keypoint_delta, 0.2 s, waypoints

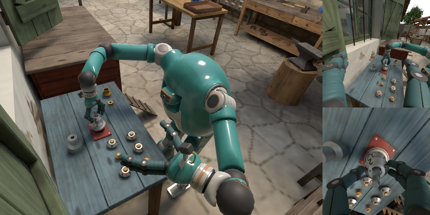R -302 740 707, 0 100 -2, 40 2 92, 51, tips 0 -35 145, 12 33 146, -12 34 146. L -14 400 301, -78 7 62, 62 -2 78, 126, tips 0 75 145, 12 -74 147, -12 -74 147. Base. Camera 852, 4 68 73, 100 -6 0

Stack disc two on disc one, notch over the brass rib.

R500514501506499513495499486t500505499i500497500m500496499 L500500500
